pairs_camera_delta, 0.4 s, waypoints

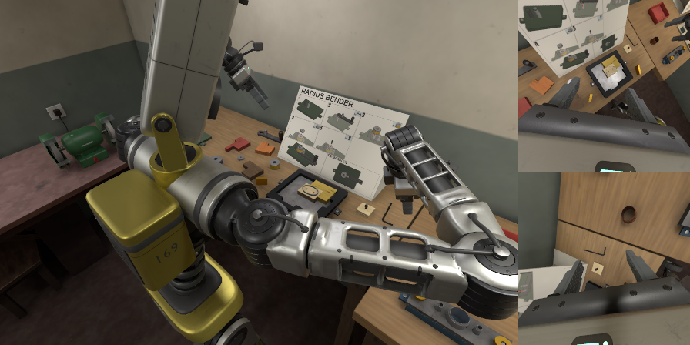R 377 58 728, 40 57 72, -19 82 -54, 78. L 17 -225 892, 63 67 39, 1 50 -87, 83. Base. Camera 702, -6 -78 -62

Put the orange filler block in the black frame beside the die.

R: position x=+7 y=+2 z=-6 rotation rx=-0.4 ry=-0.4 rz=-0.9 | L: position x=+2 y=+22 z=+50 rotation rx=+3.2 ry=-16.6 rz=-2.6 | base forward=+0 left=+0 turn_left=+0.0
